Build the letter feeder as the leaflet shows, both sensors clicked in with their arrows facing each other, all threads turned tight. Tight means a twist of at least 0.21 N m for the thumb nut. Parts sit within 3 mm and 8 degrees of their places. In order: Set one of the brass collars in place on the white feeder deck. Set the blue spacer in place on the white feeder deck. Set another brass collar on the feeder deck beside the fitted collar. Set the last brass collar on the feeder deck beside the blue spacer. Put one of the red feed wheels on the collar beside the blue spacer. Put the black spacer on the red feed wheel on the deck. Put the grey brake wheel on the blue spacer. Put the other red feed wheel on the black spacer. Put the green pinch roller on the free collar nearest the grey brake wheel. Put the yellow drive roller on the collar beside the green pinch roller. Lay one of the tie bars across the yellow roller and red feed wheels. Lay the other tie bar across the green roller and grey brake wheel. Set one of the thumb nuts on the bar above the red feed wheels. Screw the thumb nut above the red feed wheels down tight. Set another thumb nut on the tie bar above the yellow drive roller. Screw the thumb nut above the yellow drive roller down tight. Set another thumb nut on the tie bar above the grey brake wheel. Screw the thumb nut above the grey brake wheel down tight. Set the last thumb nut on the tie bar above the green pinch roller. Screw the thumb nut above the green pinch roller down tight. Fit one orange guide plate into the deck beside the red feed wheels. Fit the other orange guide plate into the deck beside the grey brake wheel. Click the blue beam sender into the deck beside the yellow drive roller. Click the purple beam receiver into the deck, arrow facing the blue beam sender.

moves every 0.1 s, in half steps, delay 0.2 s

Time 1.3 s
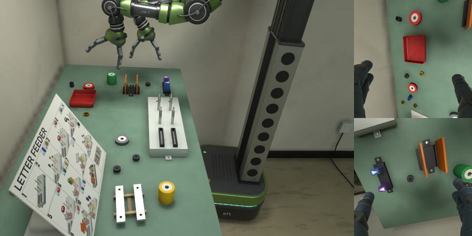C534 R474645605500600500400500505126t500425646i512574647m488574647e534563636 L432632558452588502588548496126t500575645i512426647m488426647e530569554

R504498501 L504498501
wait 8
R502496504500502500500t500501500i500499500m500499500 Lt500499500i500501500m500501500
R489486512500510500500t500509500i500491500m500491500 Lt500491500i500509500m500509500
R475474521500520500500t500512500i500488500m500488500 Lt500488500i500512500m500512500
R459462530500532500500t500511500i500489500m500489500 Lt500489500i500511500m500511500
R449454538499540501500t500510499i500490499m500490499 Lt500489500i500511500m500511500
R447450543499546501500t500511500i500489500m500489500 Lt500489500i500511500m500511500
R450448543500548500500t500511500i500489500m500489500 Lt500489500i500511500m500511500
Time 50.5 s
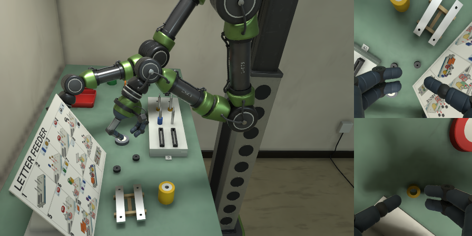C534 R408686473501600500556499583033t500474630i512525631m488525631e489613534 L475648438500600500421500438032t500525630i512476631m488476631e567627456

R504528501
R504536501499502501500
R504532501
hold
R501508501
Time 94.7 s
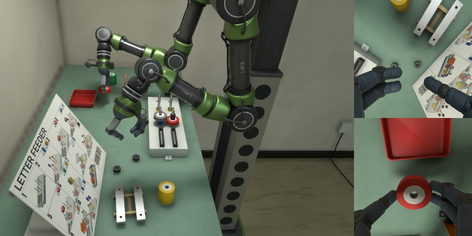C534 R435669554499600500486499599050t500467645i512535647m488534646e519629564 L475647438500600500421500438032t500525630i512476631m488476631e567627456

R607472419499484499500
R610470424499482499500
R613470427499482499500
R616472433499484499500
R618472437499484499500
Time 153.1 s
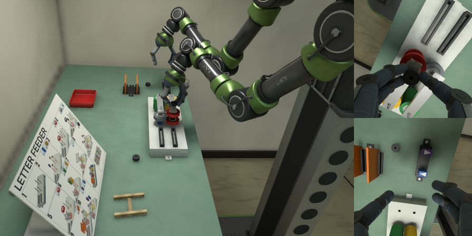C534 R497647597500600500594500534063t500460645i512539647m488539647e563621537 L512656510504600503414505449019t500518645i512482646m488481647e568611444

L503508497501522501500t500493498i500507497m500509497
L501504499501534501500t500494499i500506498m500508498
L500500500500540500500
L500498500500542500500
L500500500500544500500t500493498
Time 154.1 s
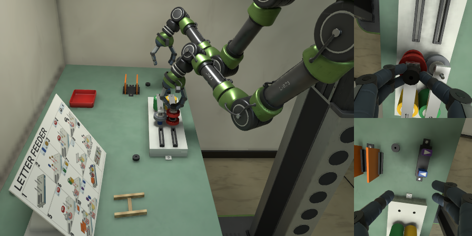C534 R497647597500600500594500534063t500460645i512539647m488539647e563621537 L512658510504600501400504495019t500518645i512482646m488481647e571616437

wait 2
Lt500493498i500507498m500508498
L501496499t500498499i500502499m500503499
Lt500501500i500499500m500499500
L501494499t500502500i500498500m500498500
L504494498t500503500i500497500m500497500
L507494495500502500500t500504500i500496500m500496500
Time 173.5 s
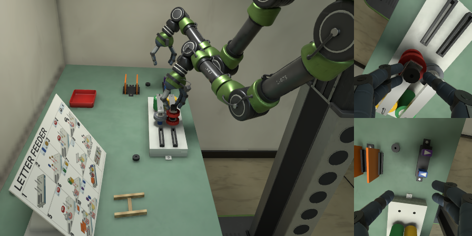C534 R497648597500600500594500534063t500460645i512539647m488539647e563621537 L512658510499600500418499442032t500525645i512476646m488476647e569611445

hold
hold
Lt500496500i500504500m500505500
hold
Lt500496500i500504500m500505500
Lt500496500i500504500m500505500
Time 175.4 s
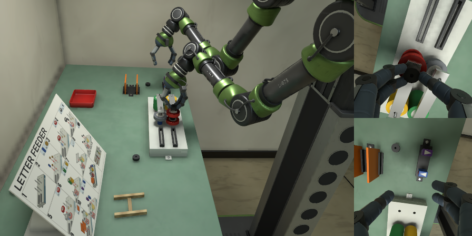C534 R497648597500600500594500534063t500460645i512539647m488539647e563621537 L512658511500600500402500480016t500517644i512482646m488486646e572616439

L503498494500594503500
L503496494500584503500
L501496493501566501500t500472485i500527488m500520491
L503498497500498500500
Li500528487m500517492
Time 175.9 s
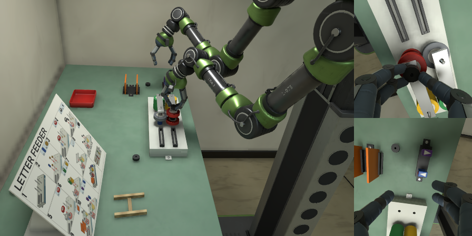C534 R497648597500600500594500534063t500460645i512539647m488539647e563621537 L513658512500600500410500544015t500517644i512481646m488487645e574620431

hold
hold
hold
R496500504500508500500t500502500i500498500m500498500 Lt500474487i500526489m500513494
R488502510500518500500t500505500i500495500m500495500 L501496493t500488495i500512496m500506497
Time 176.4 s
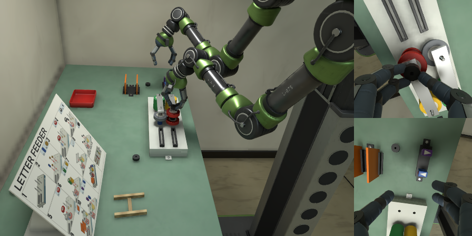C534 R497648597500600500594500534063t500460645i512539647m488539647e563621537 L513658512500600500408500539014t500516644i512481646m488490645e574619432

R479508516500528500500 L500494492t500501500i500500501m500499500
R473512521500536500500t500505500i500495500m500495500 Lt500502500i500498500m500499500
R470516524501542501500t500501500i500499500m500499500 L500494494t500502500i500497500m500498500
R467522524501546501500t500505499i500496499m500496499 L500490492t500503499i500497499m500497499
R463538529501546501500t500502500i500497500m500497500 L502472480500496500500t500506500i500495499m500490500
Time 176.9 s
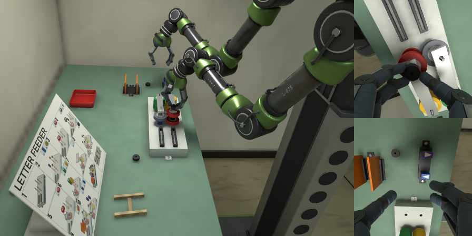C534 R493650601500600499599500517052t500465646i512534647m488534647e561620538 L513658512500600500408500539020t500519644i512478647m488487646e574619432

R459556533500546500500t500505499i500496499m500496499 L505456462500490500500t500507501i500497500m500488500
R458582534500544500500t500500501i500500501m500500501 L511460429500482500500t500504502i500499500m500490501
R458600534503544500500i500500501m500500501 L515476397500476500500m500495501
R463608531503542500500i500501500 L517490377500472500500m500499501
R467604527504540501500 L518494368500470500500
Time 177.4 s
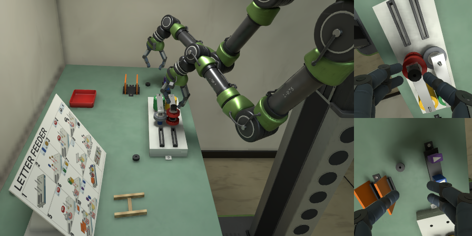C534 R485659607500600499599499486045t500469645i512531646m488531646e558618540 L513652506500600500406500534034t500526645i512474646m488476646e575621430

R474582520503530503500 L520494366499468499500
R484560512503522503500m500500499 L520494366499468499500
R492532506 L520496366497468500500
R499514501 L520496366497470500500
L520496366497470500500
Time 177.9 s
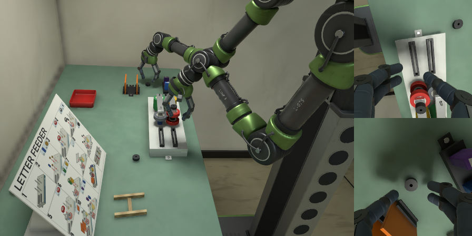C534 R478679613500600499592499461047t500467646i512532646m488532647e553615542 L516650479500600501401500513034t500526646i512475646m488475647e583627413

L518496365499470499500
L518496365499468499500
R501498499 L518496368500468500500
L518494368499468501500
L520494366497468500500
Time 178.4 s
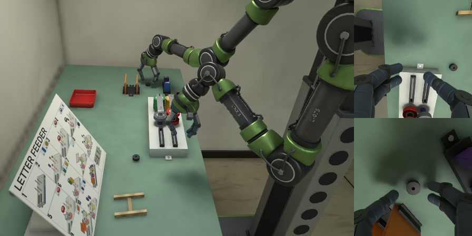C534 R478682613500600500591500459048t500467646i512532646m488532646e552615542 L520649447500600501401500488034t500526646i512475646m488475647e597630395

L520496366497470500500
L520496366497470500500
L520496366499470501500
L518494368500468500500
L518496368500468500500
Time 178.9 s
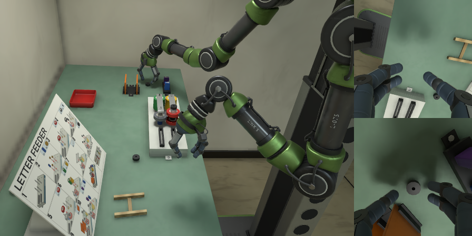C534 R478682613500600500591500459048t500467646i512532646m488532646e552615542 L524648419500600500406500465034t500526646i512475646m488475647e611629388

L518496368497470500500
L518496370497470500500
L516496379497472500500
L513496403497478500500
L510498430497484500500
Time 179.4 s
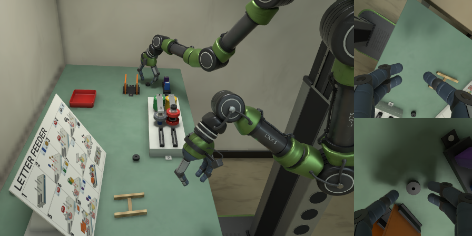C534 R478682613500600500591500459048t500467646i512532646m488532646e552615543 L527647391500600501417501445034t500526646i512475646m488475647e621627393

L505500459
hold
hold
hold
hold
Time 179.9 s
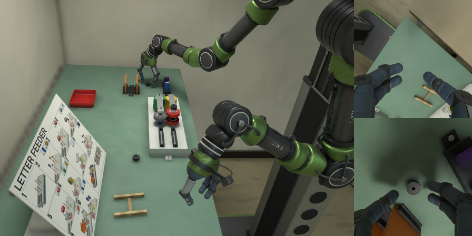C534 R478682613500600500591500459048t500467646i512532646m488532646e552615543 L529647379500600500422500437034t500526646i512475646m488475647e621627397

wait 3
L501500499
hold
hold
R501508499t500506499i500495500m500495500
R501518499
R501526499t500506499
R500526500500502500500t500505500i500496500m500496500
R500518500t500504500i500496500m500496500
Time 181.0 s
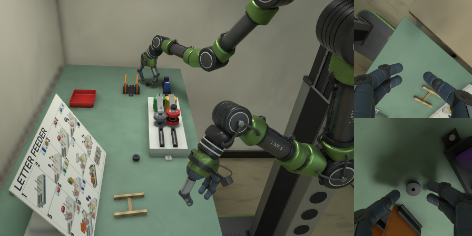C534 R478684613500600500591500459039t500472645i512528646m488528646e552615543 L528647379500600500422500437034t500526646i512475646m488475647e621627397

R501510499500500500500t500504500i500496500m500496500
Rt500504500i500496500m500496500
R503502497t500504500i500496500m500496500
R501498499t500504500i500496500m500496500
R503494497t500504500i500496500m500496500
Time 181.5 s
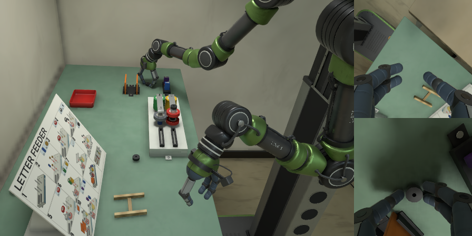C534 R478687613500600500591500459028t500478645i512523646m488523646e551614543 L528647379500600500422500437034t500526646i512475646m488475647e621627397

R506472487500496500500t500504500i500496500m500496500
R514452470500488500500t500499500i500496500m500496500
R526438442500476500500t500502500i500499500m500499500
R537434418500466500500t500506498i500497499m500496499
R544434402500458500500t500512496i500495498m500494498
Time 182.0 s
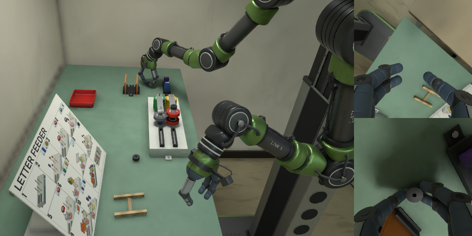C534 R479683610500600500593500462022t500480646i512519647m488519647e555617539 L528647379500600500422500437034t500526646i512475646m488475647e621627397

R545432395500454500500i500493497m500493497
R546434393499454499500t500511496i500491497m500491497
R546438393499454499500
R548442392499454499500
R548446392499454499500
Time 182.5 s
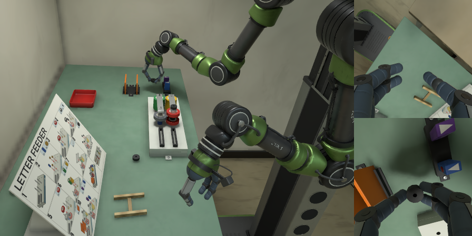C534 R488669590500600501600500492019t500483645i512519646m488519646e566626525 L529647379500600500422500437034t500526646i512475646m488475647e621627397

R546452393499454499500
R545456395497454500500
R545462395497454500500
R546466396497456497500
R546470396499456499500
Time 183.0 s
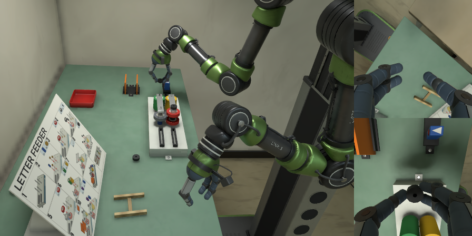C534 R497658567499600501597500526019t500483645i512519646m488519646e576629514 L528647379500600500422500437034t500526646i512475646m488475647e621627397

R546472396499454499500
R544474399499456499500
R541478405499458499500
R531496431499470499500
R521514457497480500500
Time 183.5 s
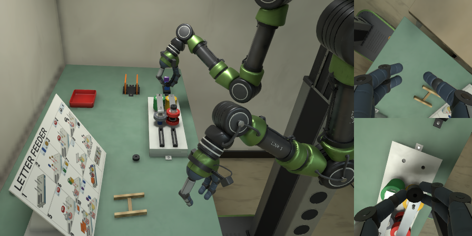C534 R506652545500600501583500556019t500483645i512519646m488519646e585630506 L528647379500600500422500437034t500526646i512475646m488475647e621627397

R509518481
R504510493
hold
hold
hold
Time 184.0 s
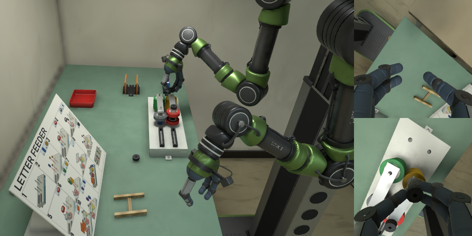C534 R509653537500600500576500565019t500483645i512519646m488519646e589630503 L529647379500600500422500437034t500526646i512475646m488475647e621627397

R501500499501500496500
R500500500503500494500
R500502500504500496500
R500506500503500497500
R501510499
R501514499
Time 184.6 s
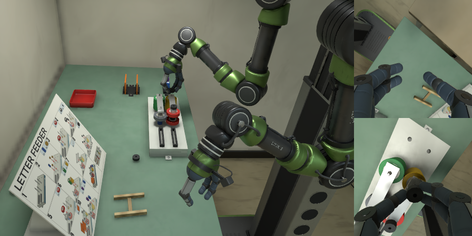C534 R509654537502600501576498565019t500483645i512519646m488519646e588630504 L529647379500600500422500437034t500526646i512475646m488475647e621627397

R503518500
R503518500500502500500
R503512500500514500500
R501506501500528500500
R500500500501540501500
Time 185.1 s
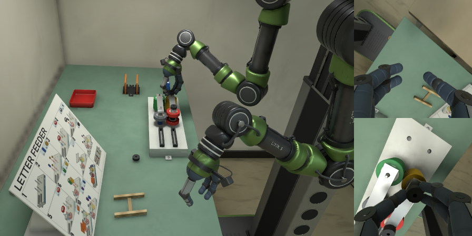C534 R509657537503600502576497565019t500483645i512519646m488519646e589630503 L529647379500600500422500437034t500526646i512475646m488475647e621627397

R500500500501544501500
R500500500501544501500
R501500501500544500500t500509497
R501500501500544500500
R501500501500540500500
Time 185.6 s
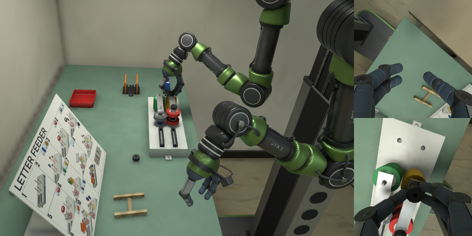C534 R509658537503600501592496540019t500483645i512519646m488519646e593630501 L529647379500600500422500437034t500526646i512475646m488475647e621627397

R500500500501528501500
hold
hold
hold
hold
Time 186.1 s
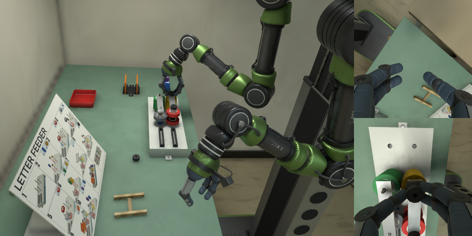C534 R509658538503600501598497519019t500483645i512519646m488519646e595630500 L529647379500600500422500437034t500526646i512475646m488475647e621627397

R501498499t500504499i500496499m500495499
Rt500499500i500499500m500499500
R501496499t500498500i500501500m500501500
Rt500497500i500503500m500503500
R503494500t500497500i500504500m500504500
R507494498t500492500i500508500m500508500
R511496497500488500500t500484500i500516500m500515500
R514498497500476500500t500483500m500514500
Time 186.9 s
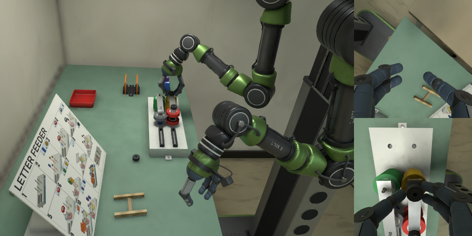C534 R509657537503600501598497519029t500478645i512524647m488524647e595630500 L528647379500600500422500437034t500526646i512475646m488475647e621627397

R515500498500468500500
R515502498500466500500
R517504499497464500500
R518504501497464500500
R519504503497464503500m500501500
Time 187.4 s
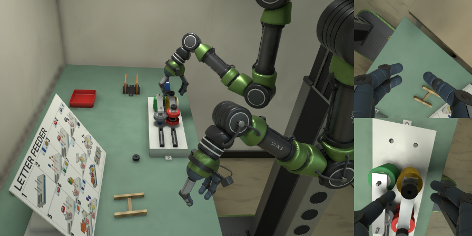C534 R512657537503600501593497537058t500462645i512537647m488537647e595630499 L529647379500600500422500437034t500526646i512475646m488475647e621627397

R519504506497466506500
R516502518497476506500
R510500531
R500500541
R495500547
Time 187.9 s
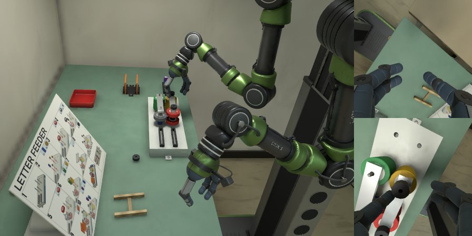C534 R516658539500600500582500558061t500459645i512537647m488538647e594630499 L529647379500600500422500437034t500526646i512475646m488475647e621627397

R503500547t500506500
R519500542t500509500
R537500525t500511500
R547500508t500512500
R547500484t500512500
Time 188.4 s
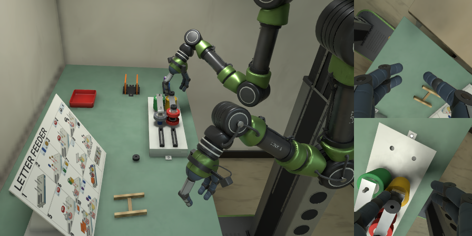C534 R515658547499600500582501558066t500454645i512537647m488538647e590630502 L528647379500600500422500437034t500526646i512475646m488475647e621627397

R541500464t500507500
R522498455t500502500
R504498455t500498500
R484500464t500495500
R469500477t500494500
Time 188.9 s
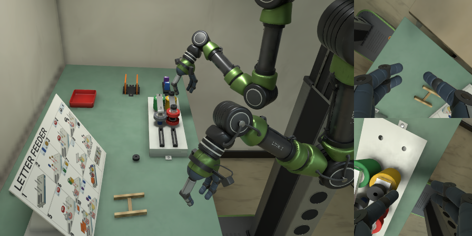C534 R523658542500600500582500558053t500467645i512537647m488538647e596629496 L529647379500600500422500437034t500526646i512475646m488475647e621627397

R462500495t500493500
R458500513500500500500t500491501
R463500534
R474500549t500497500
R497500551
